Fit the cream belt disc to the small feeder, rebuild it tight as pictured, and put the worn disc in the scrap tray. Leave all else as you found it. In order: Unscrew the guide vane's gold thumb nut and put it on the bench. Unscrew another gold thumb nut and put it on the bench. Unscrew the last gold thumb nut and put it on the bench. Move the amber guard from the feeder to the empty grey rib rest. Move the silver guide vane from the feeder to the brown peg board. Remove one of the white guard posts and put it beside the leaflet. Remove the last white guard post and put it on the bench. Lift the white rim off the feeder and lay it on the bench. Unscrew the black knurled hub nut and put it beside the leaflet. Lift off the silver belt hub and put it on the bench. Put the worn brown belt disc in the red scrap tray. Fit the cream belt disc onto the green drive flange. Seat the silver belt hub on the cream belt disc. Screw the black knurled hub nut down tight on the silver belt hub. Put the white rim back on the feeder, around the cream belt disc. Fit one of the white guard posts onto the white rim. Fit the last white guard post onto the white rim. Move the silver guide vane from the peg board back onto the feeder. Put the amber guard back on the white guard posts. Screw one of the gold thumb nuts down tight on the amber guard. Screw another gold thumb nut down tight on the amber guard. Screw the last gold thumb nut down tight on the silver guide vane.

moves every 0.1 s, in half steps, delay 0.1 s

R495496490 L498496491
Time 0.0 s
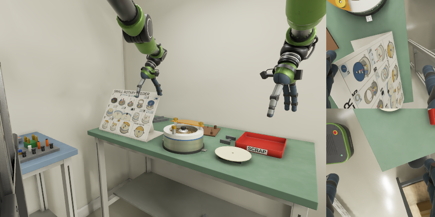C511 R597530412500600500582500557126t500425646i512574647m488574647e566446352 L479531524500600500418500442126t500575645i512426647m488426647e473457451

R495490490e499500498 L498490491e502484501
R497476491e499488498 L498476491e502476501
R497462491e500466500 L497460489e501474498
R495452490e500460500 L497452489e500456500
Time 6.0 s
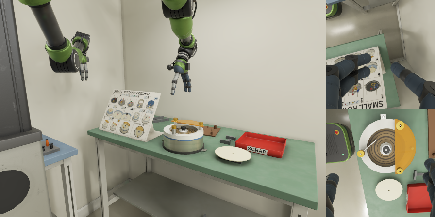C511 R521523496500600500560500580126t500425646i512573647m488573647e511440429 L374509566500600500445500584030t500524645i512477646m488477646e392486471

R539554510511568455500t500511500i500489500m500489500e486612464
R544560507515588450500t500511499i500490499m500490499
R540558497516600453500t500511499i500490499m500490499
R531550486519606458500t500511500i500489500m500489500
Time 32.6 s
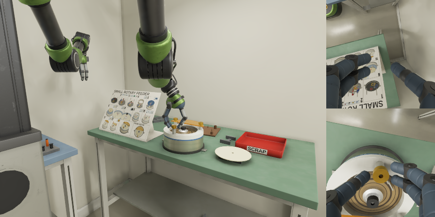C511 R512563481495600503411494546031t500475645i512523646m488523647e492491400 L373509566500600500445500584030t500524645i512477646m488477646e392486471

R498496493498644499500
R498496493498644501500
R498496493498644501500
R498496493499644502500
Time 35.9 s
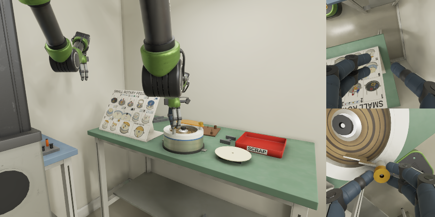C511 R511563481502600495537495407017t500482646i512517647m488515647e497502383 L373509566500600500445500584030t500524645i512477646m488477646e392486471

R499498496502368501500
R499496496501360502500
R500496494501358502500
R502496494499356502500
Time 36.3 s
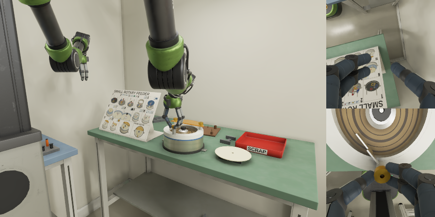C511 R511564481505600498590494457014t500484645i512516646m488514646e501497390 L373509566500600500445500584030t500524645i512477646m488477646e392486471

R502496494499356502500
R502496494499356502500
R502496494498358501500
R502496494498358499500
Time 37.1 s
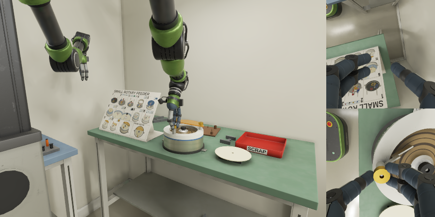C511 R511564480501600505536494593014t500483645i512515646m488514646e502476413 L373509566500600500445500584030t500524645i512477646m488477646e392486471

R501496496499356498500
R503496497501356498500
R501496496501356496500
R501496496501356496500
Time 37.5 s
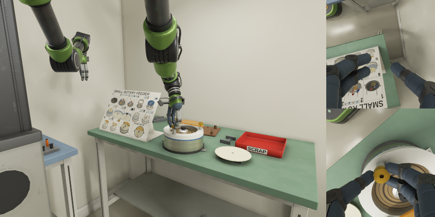C511 R512563481496600505456494589014t500483645i512515646m488514646e497478413 L374509566500600500445500584030t500524645i512477646m488477646e392486471

R501496498501356496500
R501496498501356498500
R501496498501356496500
R501496498503356497500
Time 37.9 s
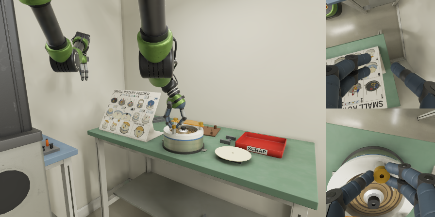C511 R512563481494600501404494528014t500483645i512515646m488514646e493490401 L373509566500600500445500584030t500524645i512477646m488477646e392486471

R499496498503356497500
R499496498502356499500
R499496498502356499500
R499496498504364499500
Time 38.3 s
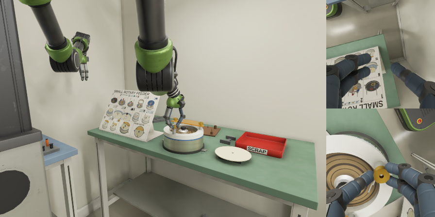C511 R512563481495600496415493448014t500483645i512515646m488514646e492499389 L373509566500600500445500584030t500524645i512477646m488477646e392486471

R501496498504404499500
R501496498504448499500
hold
hold
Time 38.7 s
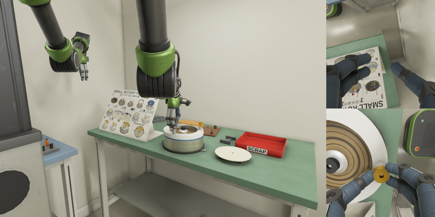C511 R511563481498600495452494412014t500483645i512515646m488514646e493502383 L373509566500600500445500584030t500524645i512477646m488477646e392486471

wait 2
Rt500505498i500497499m500496498
R501496496502506501500t500499500i500499500m500499500
R501496496502526501500t500498500i500501500m500501500
R501496496500552500500t500497500i500503500m500503500
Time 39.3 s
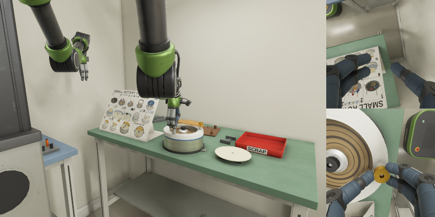C511 R511563481498600495452495412016t500483645i512516646m488515646e493502382 L373509566500600500445500584030t500524645i512477646m488477646e392486471

R503498497500586500500t500497500i500504500m500504500
R501498496500614500500t500495500i500506500m500507500
R501500496501632498500m500506500
R501498496499640498500
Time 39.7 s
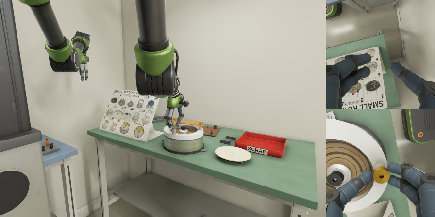C511 R512563481495600497421494439024t500478645i512520646m488519647e492501386 L373509566500600500445500584030t500524645i512477646m488477646e392486471

R502498494499644498500
R502496494499644498500
R502496494498644499500
R500496494498644499500
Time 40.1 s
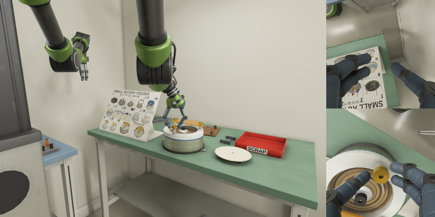C511 R512563481495600501401494516030t500476645i512523646m488523647e492493397 L373509566500600500445500584030t500524645i512477646m488477646e392486471

R500496494498644499500
R498496493498644499500
R498496493498642501500
R498494491498642501500
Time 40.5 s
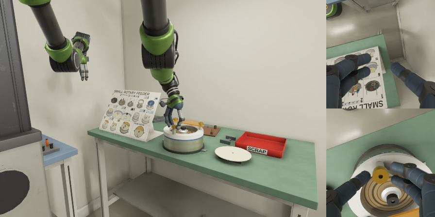C511 R511563481498600505446495584030t500476645i512523646m488523647e495481410 L373509566500600500445500584030t500524645i512477646m488477646e392486471

R498494493499644502500
R498494493499644502500
R498496493499644502500
R498496493499644502500
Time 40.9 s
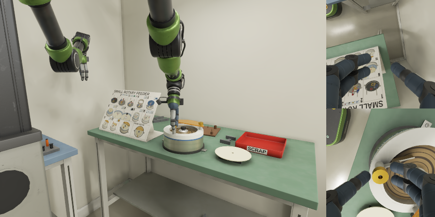C511 R511563481502600505525495597030t500476645i512523646m488523647e501474415 L373509566500600500445500584030t500524645i512477646m488477646e392486471

R497498495501644502500
R497498497501644502500
R499498498501644502500
R498498499502644501500
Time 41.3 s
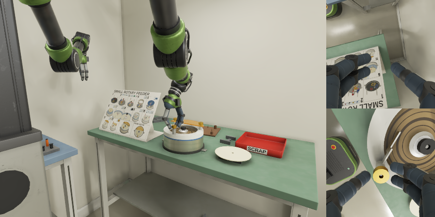C511 R511563481505600502588494547030t500476645i512523646m488523647e504484406 L373509566500600500445500584030t500524645i512477646m488477646e392486471

R498498499504644501500
R498498499504644501500
R500498500504644501500
R502498501502644501500
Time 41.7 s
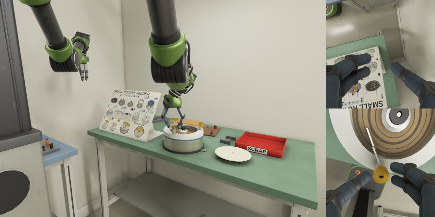C511 R511563481505600497594494466030t500476645i512523646m488523647e502495393 L373509566500600500445500584030t500524645i512477646m488477646e392486471

R502498501502644499500
R502498501504636499500
R500498500504596499500
R500496500504552499500
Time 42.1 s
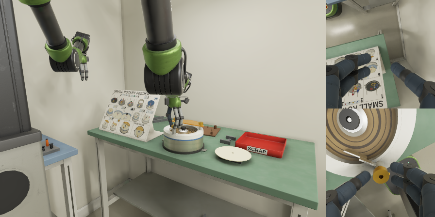C511 R511563481501600494539494408030t500476645i512523646m488523647e498501384 L373509566500600500445500584030t500524645i512477646m488477646e392486471

hold
R501498498
hold
hold
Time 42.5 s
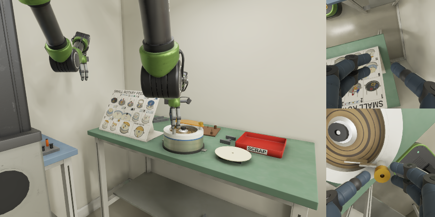C511 R511563482500600495517495402030t500476645i512523646m488523647e497502382 L373509566500600500445500584030t500524645i512477646m488477646e392486471

R499500496501498498500t500504500i500496500m500495500
R499500496500496500500
R499500496500496500500t500504500m500495500
R501500496500496500500t500504501i500496501m500495500
R501498496500496500500t500504501i500496501m500495500
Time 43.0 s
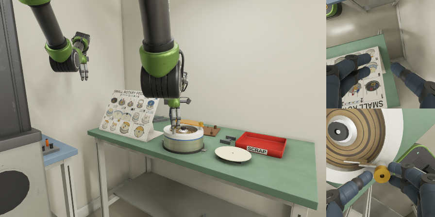C511 R511563481501600495518495402022t500480645i512519646m488519647e497502382 L373509566500600500445500584030t500524645i512477646m488477646e392486471

R501498496500490500500t500505500i500496500m500495500
R501498498500472500500t500501500i500494500m500499500
R499498498500448500500t500504499i500497499m500498499
R499498496500412500500t500508497i500495498m500495498
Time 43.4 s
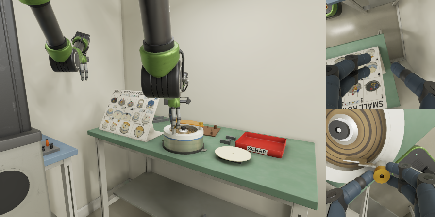C511 R511563481501600495524495403016t500482646i512516647m488516647e497502382 L373509566500600500445500584030t500524645i512477646m488477646e392486471

R499498496500382500500t500512496i500493497m500491497
R499498496499362502500t500509497i500494498m500493498
R499498496501356502500t500510496i500494498
R500498494501354502500i500493497m500493497
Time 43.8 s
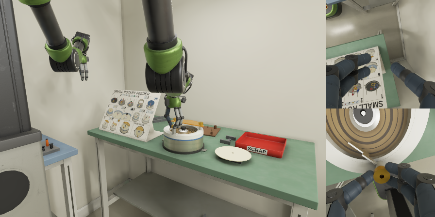C511 R511563481505600496574494433014t500483646i512515647m488514647e500499388 L373509566500600500445500584030t500524645i512477646m488477646e392486471

R500498494501352502500t500511496i500492497m500491497
R500498494499352502500
R502496494498352501500m500492497
R502496494498352501500
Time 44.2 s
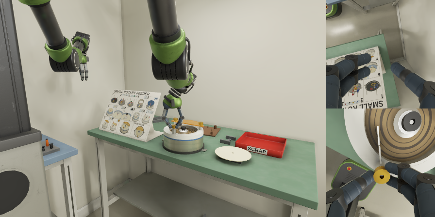C511 R511563481506600502599494512014t500484646i512515646m488514646e504490399 L373509566500600500445500584030t500524645i512477646m488477646e392486471

R502496494498352499500
R502496494498352499500
R502496494498352499500
R502496494498352499500
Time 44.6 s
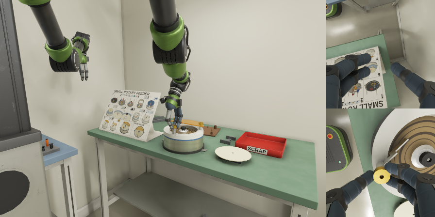C511 R511564480503600505557494582014t500483646i512515646m488514646e503478412 L373509566500600500445500584030t500524645i512477646m488477646e392486471

R504496495499352498500
R503496497499352498500
R503498497501352496500
R501498496501352496500
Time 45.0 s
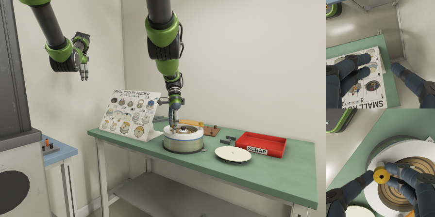C511 R512563480497600505475494597014t500483646i512515646m488514646e498477414 L374509566500600500445500584030t500524645i512477646m488477646e392486471

R501498498501352496500
R501498498501352496500
R502498499501358496500
R502498499501398496500
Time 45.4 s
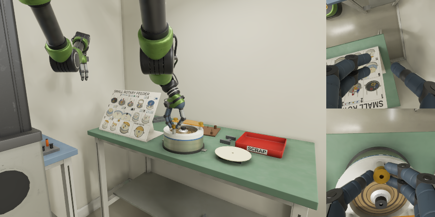C511 R512563481494600502411494545014t500483646i512514646m488514646e493489403 L373509566500600500445500584030t500524645i512477646m488477646e392486471

R501498496501444496500
hold
R501498496
hold
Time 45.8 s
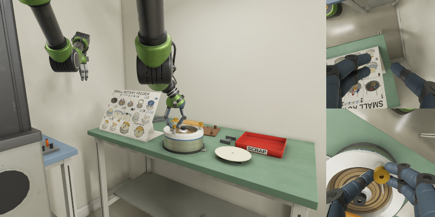C511 R512563481495600499400495502014t500483646i512515646m488514646e491494396 L373509566500600500445500584030t500524645i512477646m488477646e392486471

hold
hold
R501494496
R501492496
hold
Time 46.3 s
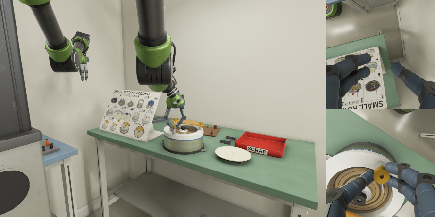C511 R512563481495600500400495502014t500484646i512515646m488514646e491495395 L373509566500600500445500584030t500524645i512477646m488477646e392486471

hold
hold
R501480498
R502464494502498501500
R511460483502490501500
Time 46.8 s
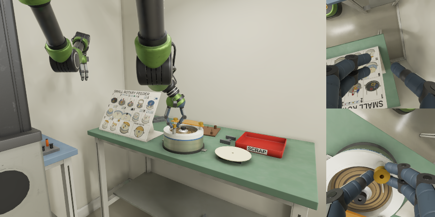C511 R512562481495600500400496502014t500484646i512515646m488514646e491495395 L373509566500600500445500584030t500524645i512477646m488477646e392486471

R525474464500478500500t500508497i500496499m500495499
R548508437498462499500
R567538416498446499500i500495498m500494498
R578564400500434500500
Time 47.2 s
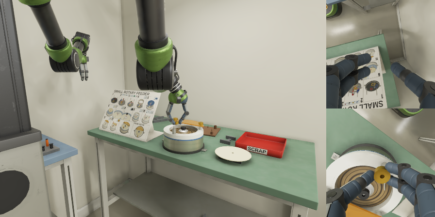C511 R515558476495600499400495491014t500484645i512516647m488515647e493499389 L373509566500600500445500584030t500524645i512477646m488477646e392486471

R578576400500430500500
R562588418501444498500t500509497i500493498m500492497
R544594442501464498500t500510496i500492497m500491496
R522598467t500511496
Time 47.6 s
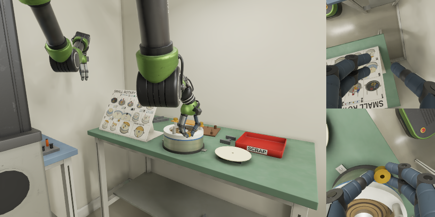C511 R528570461496600497410495456014t500484645i512516647m488515647e495507371 L374509566500600500445500584030t500524645i512477646m488477646e392486471

R510594482m500491497
R504584493
R501572496
R501554496
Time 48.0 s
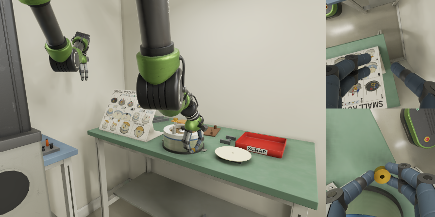C511 R531586457497600496414495449014t500484645i512515646m488515647e496507369 L373509566500600500445500584030t500524645i512477646m488477646e392486471

R499536496
hold
R499506498t500507497i500495498m500493497
Ri500494498
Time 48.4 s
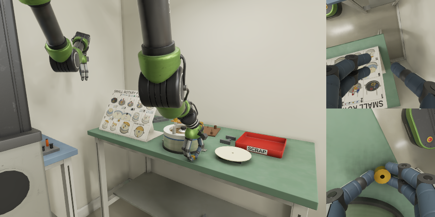C511 R531593457497600497414496450014t500484645i512516647m488515647e497506371 L373509566500600500445500584030t500524645i512477646m488477646e392486471

Rt500508497i500493498m500492497
Rt500510497i500492497m500491497
Ri500491497m500490497
Rt500505499i500496499m500495499
